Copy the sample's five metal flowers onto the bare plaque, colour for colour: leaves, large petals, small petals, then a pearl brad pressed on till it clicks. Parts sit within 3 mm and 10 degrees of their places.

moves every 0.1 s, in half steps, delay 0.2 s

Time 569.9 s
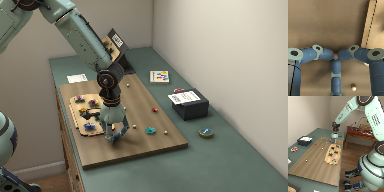C530 R472685497500600500519500598006t500488632i510506632m491505632e414559511

Ri495497497
Ri496497497
hold
R500498500
R500484500
R498466502m504498497
R490444506t500504498i495497497m504497497
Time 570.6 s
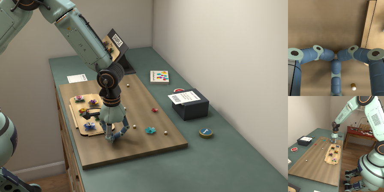C530 R472684497500600500519500598006t500488632i509505632m491505632e414558512

R480432514i494496496m505497496
R455450529t500505497m506496495
R433478543i493495495
R425496548t500506496i492495494m507496494
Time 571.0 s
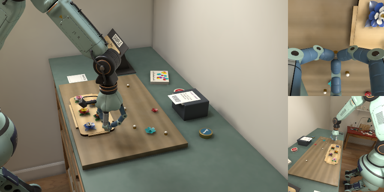C530 R467672500500600500519500598006t500488633i509505633m491505632e404550514

R427504546500500500500m508495494
R443508537t500507495i491494493m509495493
R463510525i490494492m509494492
R482508512
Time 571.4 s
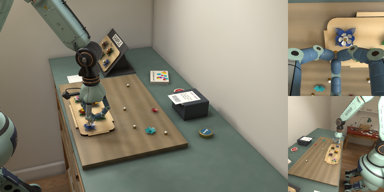C530 R452672510501600500519500598006t500488632i509505633m491505632e394544519

Rt500508494i489493491m511494491
hold
R500500500
R500502502
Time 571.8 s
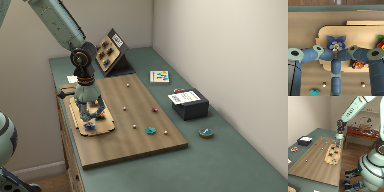C530 R450673511500600500519500598006t500488632i509505633m491505632e393544519

R500512502
R498522500
R498524500
R500520500
hold
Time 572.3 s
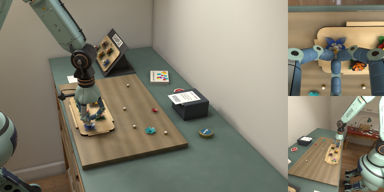C530 R450676512500600500519500598006t500488632i509505633m491505632e396545519

hold
R500500500
hold
hold
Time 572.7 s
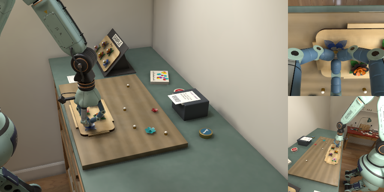C530 R450678512500600500519500598006t500488632i509505633m491505632e397546519

R500504500
R500508500
R500510500
R500514500t500510493i487491489m513492489
R500516500t500511493i486490488m514491488
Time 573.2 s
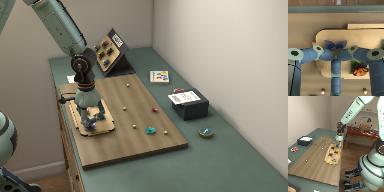C530 R450679512500600500519500598006t500488632i509505632m491505632e398546519

R500516500t500513491i484489486m516490486
Ri483490486m516491486
R500514500
R500510500
R500506500
R500502500
R500498500
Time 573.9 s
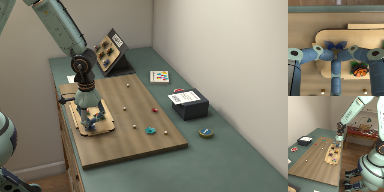C530 R450679512500600500519500598006t500488632i509505632m491505632e398546519

R500494500
R500492500t500509494i487493490m512493490
Ri488493490
hold
hold
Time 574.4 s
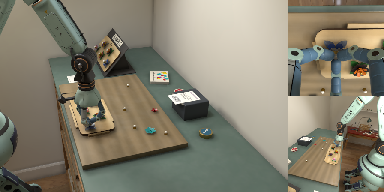C530 R450678512500600500519500598006t500488632i509506632m491505632e397545519

R500502500i487492489
R500506500t500508495i489494492m510494492
Rt500503498i496498497m504498497
R500502500t500499500i501501500m499501500
Rt500497500i503502500m497502500
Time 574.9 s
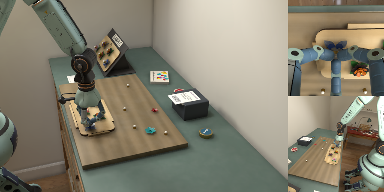C530 R450679512500600500519500598006t500488632i509506632m491505632e398546519

Rt500494500i505503500m495503500
Rt500493500i506503500m493504500
Rt500496500
hold
hold
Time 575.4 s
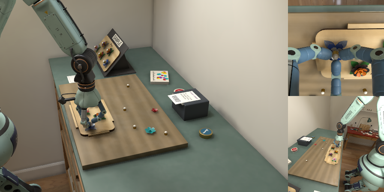C530 R450679512500600500519500598018t500482632i514508632m486508632e398546519

hold
hold
R504476500
R514456498
R546462495
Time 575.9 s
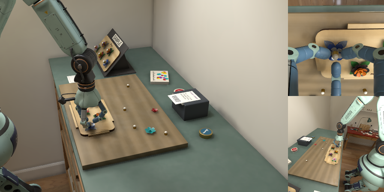C530 R450678512500600500519500598022t500481632i516509632m484510632e396545519

R580480492
R600494490
R608500490
R606500490
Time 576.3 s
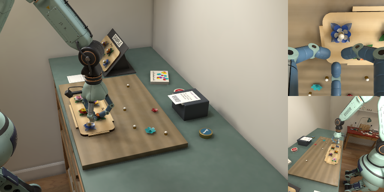C530 R462671510500600500519500598022t500481632i516509632m484510632e402548518

R604500490
R604500490
R604502490
R604502490
